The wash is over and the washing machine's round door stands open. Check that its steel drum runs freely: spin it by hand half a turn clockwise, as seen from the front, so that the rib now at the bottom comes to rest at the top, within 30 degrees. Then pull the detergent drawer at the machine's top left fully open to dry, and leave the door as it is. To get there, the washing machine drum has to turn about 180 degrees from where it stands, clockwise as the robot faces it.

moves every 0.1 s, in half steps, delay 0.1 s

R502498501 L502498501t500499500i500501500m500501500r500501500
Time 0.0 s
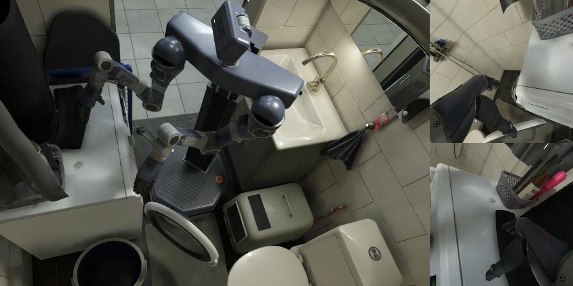C559 R435812447500600500451500413096t515488623i521606624m504606625r487607622l472604602e496815475 L496806372500600500549500587096t515512623i521394624m504394625r487393622l472396602e562807420

R501490498497500501500 L502500505500502500500t500491501i500509501m500509500r500509500l500507504
R499478491491502501500 L503504510498508499500t500489501i500513501m500512500r500512500l500509505
R495454483483504500500 L501510520494516500500t500485501i500514501m500512500r500512500l501509504
R493430472474504501500 L500516530492524499500t500487500i500512500m500512500r500512500l501510504
R493414468468504501500 L499520538492530499500t500487500i500511500m500512500r500512500l500509503
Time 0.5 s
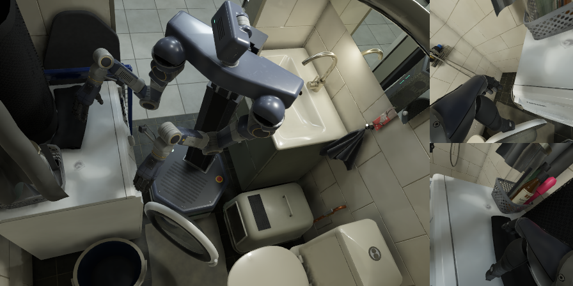C559 R434804444500600491449492414096t515488623i521606624m504606625r487607622l472604602e493815476 L496808375500600497556502583076t515499624i521409626m504406625r488406622l472405607e564808420

R495406466463502501500 L500522540490532498500t500495500i500502500m500502500r500507500l500506502
R501404468463502501500 L502522541490534498500t501481499i500509500m500505500r500506500l500506501
R506406472462500499500 L501520543490534498500t500498500i500501500m500501500
R509408480462500499500e470486512 L502518541487534500500t501485498i500509499m500506499
R512410485461500501500e479488511 L504518540487534500500t499507500i500499500m500503500
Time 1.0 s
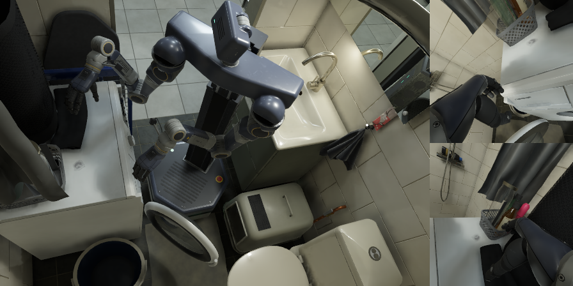C559 R433779434499591458448464422096t515488623i521606624m504606625r487607622l472604602e480810480 L496814386500599487579508561051t516483624i521419626m504415625r488417622l473415610e575813420

R514414490461498501500 L504518542488534498500
R517418494461496501500 L504518542488532498500
R517422500461496501500 L503518537487532500500
R519424505461498501500 L503518537487532500500
R522426510463498503500 L505516538487532500500
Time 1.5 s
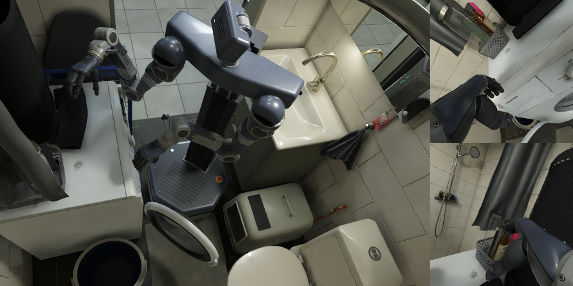C559 R436756431500571429450439439096t515488623i521606624m504606625r487607622l472604602e475808482 L496819396495597475594513531055t515488624i521419626m504418625r488418622l472416610e586816418

R525428513463496503500 L505514538487534500500
R525432518463496503500 L503514537485534499500
R526436522463498503500 L504516536485532499500
R529438526463498503500 L504516536485532499500
R530438528462498505500e517510495 L504514536485532499500
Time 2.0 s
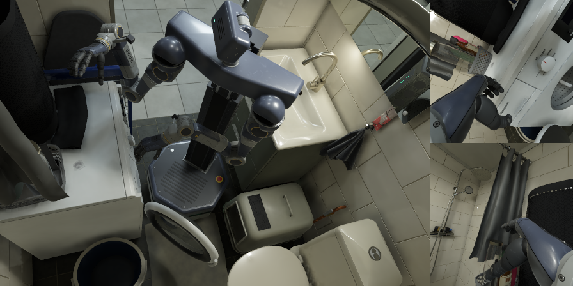C559 R442737434499545411453421460096t515488623i521606624m504606625r487607622l472604602e476808480 L496823405488593466599513502055t515488624i521419626m504418625r488418622l472416610e594817415

R531440531462498505500e518510496 L504514536485532499500
R532442535463498503500e519510490 L504514536485532501500
R535444538463498503500 L502514535485532501500
R539448540463498503500 L503514533485532501500
R541450545463498503500 L503514533485532501500
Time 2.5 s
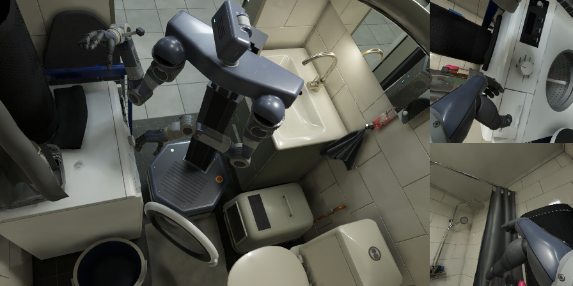C559 R451718444499508400457410493096t515488623i521606624m504606625r487607622l472604602e480811478 L496827415476587457594510467055t515488624i521419626m504418625r488418622l472416610e600817413

R544450548463498503500 L502514535485532501500
R546452553463500503500 L503514533485532501500
R550454561461502501500 L503512533485530501500
R552460562466504500500 L503512531485528501500
R549466558470504500500e510504491 L503512527487526501500
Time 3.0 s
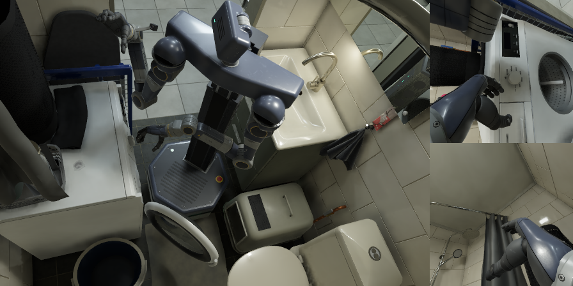C559 R462705457499476403459411522096t515488623i521606624m504606625r487607622l472604602e486813475 L495830423463581454582504442055t515488624i521419626m504418625r488418622l472416610e603817412

R539476544477504498500e503502491 L503508520490520503500
R528486527485504499500e502502494 L503504514495512502500
R516492514e501502498 L502502507497506501500
R507496505497500501500e499500497
hold
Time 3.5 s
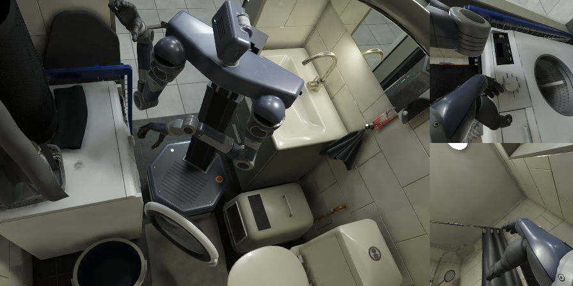C559 R470699468495459409460417539096t515488623i521606624m504606625r487607622l472604602e488814473 L495832428455577454571500430055t515488624i521419626m504418625r488418622l472416610e605817411

hold
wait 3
R506498502 L504498500
hold
hold
hold
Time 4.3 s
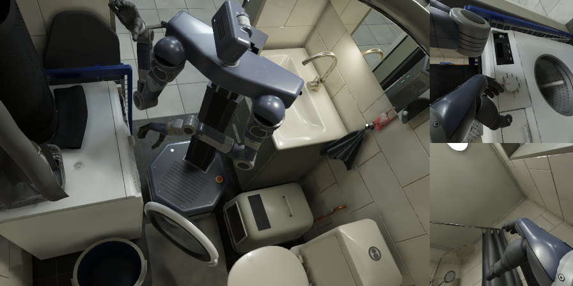C559 R470699468495459409460417539096t515488623i521606624m504606625r487607622l472604602e487814473 L495832428455577454571500430055t515488624i521419626m504418625r488418622l472416610e605817411

R503502499 L502502501
R503510499e502510501 L502510501e498510499
R504520500e499522502 L503520499e498522499
R504530501e497532503 L503530499e497534501
R502538501e500540500 L502538501e499540502
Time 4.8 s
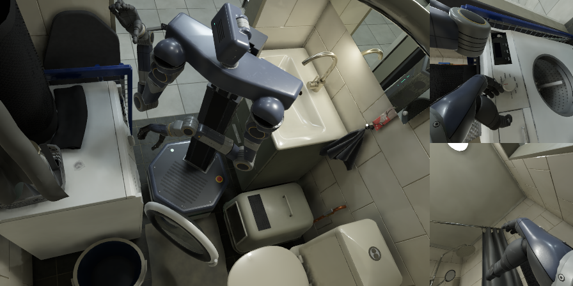C559 R471702468495459409460417539096t515488623i521606624m504606625r487607622l472604602e488816473 L495835428455577454571500430055t515488624i521419626m504418625r488418622l472416610e605819411

R502546501e507544494 L502546501e500542500
R504550501e513546488 L503552499e503540499
R504546500e509542493 L502546501e503540499
R503540499e503540499 L503540499e500540500
R502538501e500540500 L502538501e498540499
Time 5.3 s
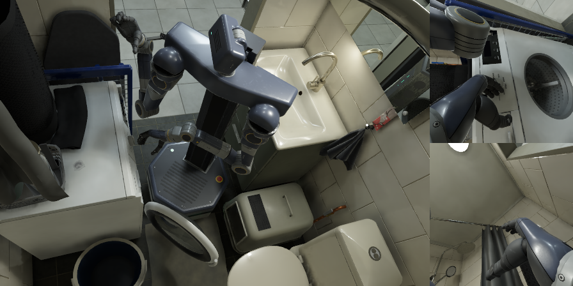C559 R471715468495459409460417539096t515488623i521606624m504606625r487607622l472604602e490828472 L495848428455577454571500430055t515488624i521419626m504418625r488418622l472416610e606830411

R502536501e497540501 L502538501e498540499
R504538500e500540500 L502538501e499540502
R504538500e497540501 L503538499e499540502
R504540501e500540500 L503540499e498542499
R502538501e497540501 L502538501e498542499
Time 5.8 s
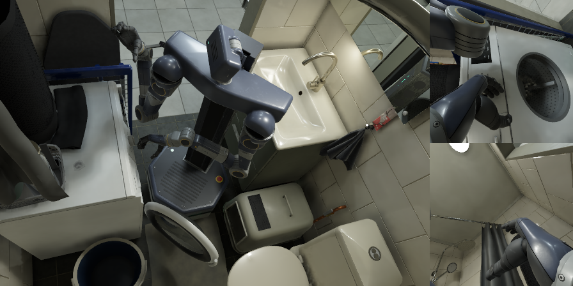C559 R470725468495459409460417539096t515488623i521606624m504606625r487607622l472604602e490839472 L495858428455577454572500430055t515488624i521419626m504418625r488418622l472416610e606841411

R502538501e499540502 L502538501e497540501
R503540499e503540499 L500540500e499540502
R504538501e498540499 L502538501e497540501
R504536500e495540502 L502536501e498540499
R502540501e500540500 L502540501e498540499
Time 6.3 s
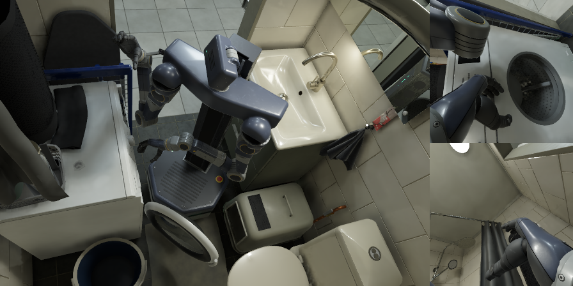C559 R471737468495459409460417539096t515488623i521606624m504606625r487607622l472604602e490850472 L495870428455577454571500430055t515488624i521419626m504418625r488418622l472416610e606852411

R502542501e503542499 L502542501e500540500
R502540501e500540500 L503540499e500540500
R503536499e497540501 L503538499e499540502
R504538500e499540502 L502538501e497540501
R504536500e494540504 L501536498e496542500
